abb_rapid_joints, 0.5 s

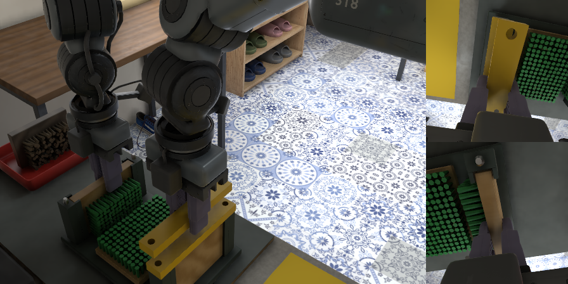R joints -55 136 28 121 -48 4 155, 398 -302 994, 0 0 -100, 0 -100 0, 15. L joints 117 -15 -124 90 -49 26 -163, 412 -110 1042, 0 0 -100, 0 -100 0, 25. Torso joints 503. Base. Camera 726 191 1488, -62 -51 -60, -63 78 -1
T_ROB_R: MoveAbsJ [-55.2,135.8,28.3,121.2,-47.9,4.2,155.4], vmax, fine, tool0;
T_ROB_R: g_MoveTo 15.2;
T_ROB_L: MoveAbsJ [116.9,-14.6,-123.9,90.2,-48.5,25.8,-163.4], vmax, fine, tool0;
T_ROB_L: g_MoveTo 24.8;
Set_torso [502.7];
Set_base [0.0,0.0,0.0];

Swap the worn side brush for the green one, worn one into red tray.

T_ROB_R: MoveAbsJ [-51.8,135.0,28.4,122.6,-49.7,6.2,155.6], vmax, fine, tool0;
T_ROB_R: g_MoveTo 42.2;
T_ROB_L: g_MoveTo 0.0;
